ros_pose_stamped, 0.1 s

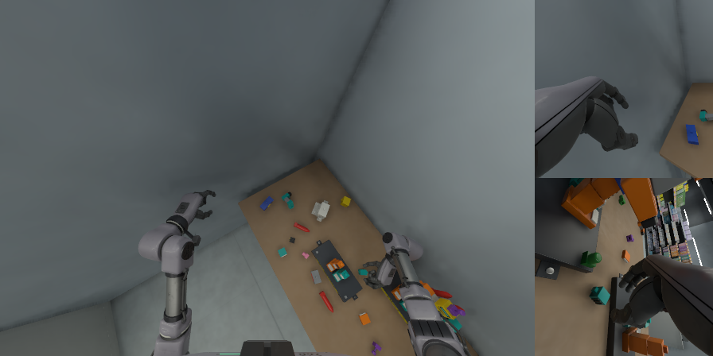R 154 -453 64, 3 50 -86, -100 5 0, 41, tips 15 19 124, 23 75 126, 5 75 125, -11 40 66, -27 38 60. L 403 214 329, 30 -29 -91, -94 7 -33, 31, tips 15 -14 125, 23 -78 126, 5 -44 74, -11 -40 66, -27 -38 60. Base. Head 0 66. Camera 219 0 980, 41 0 -91, 0 -100 0
right_pose: {position: {x: 0.1543, y: -0.4527, z: 0.0638}, orientation: {x: -0.665, y: 0.699, z: 0.180, w: 0.190}}
right_gripper: {position: 0.0413}
right_thumb: {thumb_x: 0.0150, thumb_y: 0.0187, thumb_z: 0.1242}
right_index: {index_x: 0.0230, index_y: 0.0752, index_z: 0.1255}
right_middle: {middle_x: 0.0050, middle_y: 0.0750, middle_z: 0.1254}
right_ring: {ring_x: -0.0113, ring_y: 0.0401, ring_z: 0.0664}
right_little: {little_x: -0.0270, little_y: 0.0376, little_z: 0.0600}
left_pose: {position: {x: 0.4035, y: 0.2140, z: 0.3293}, orientation: {x: -0.649, y: 0.731, z: -0.211, w: 0.017}}
left_gripper: {position: 0.0315}
left_thumb: {thumb_x: 0.0151, thumb_y: -0.0144, thumb_z: 0.1245}
left_index: {index_x: 0.0233, index_y: -0.0783, index_z: 0.1257}
left_middle: {middle_x: 0.0050, middle_y: -0.0436, middle_z: 0.0743}
left_ring: {ring_x: -0.0113, ring_y: -0.0404, ring_z: 0.0661}
left_little: {little_x: -0.0271, little_y: -0.0379, little_z: 0.0597}
base: {forward: 0.0000, left: 0.0000, turn_left: 0.000}
head: {pan: 0.001, tilt: 1.152}

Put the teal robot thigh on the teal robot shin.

right_pose: {position: {x: 0.1534, y: -0.4529, z: 0.0587}, orientation: {x: -0.664, y: 0.701, z: 0.180, w: 0.188}}
right_gripper: {position: 0.0412}
right_thumb: {thumb_x: 0.0154, thumb_y: 0.0195, thumb_z: 0.1243}
right_index: {index_x: 0.0230, index_y: 0.0746, index_z: 0.1256}
right_middle: {middle_x: 0.0050, middle_y: 0.0746, middle_z: 0.1249}
right_ring: {ring_x: -0.0113, ring_y: 0.0400, ring_z: 0.0666}
right_little: {little_x: -0.0270, little_y: 0.0376, little_z: 0.0602}
left_pose: {position: {x: 0.4036, y: 0.2142, z: 0.3293}, orientation: {x: -0.648, y: 0.731, z: -0.211, w: 0.017}}
left_gripper: {position: 0.0319}
left_thumb: {thumb_x: 0.0151, thumb_y: -0.0138, thumb_z: 0.1245}
left_index: {index_x: 0.0231, index_y: -0.0784, index_z: 0.1257}
left_middle: {middle_x: 0.0050, middle_y: -0.0436, middle_z: 0.0744}
left_ring: {ring_x: -0.0115, ring_y: -0.0403, ring_z: 0.0662}
left_little: {little_x: -0.0274, little_y: -0.0379, little_z: 0.0598}
base: {forward: 0.0000, left: 0.0001, turn_left: 0.000}
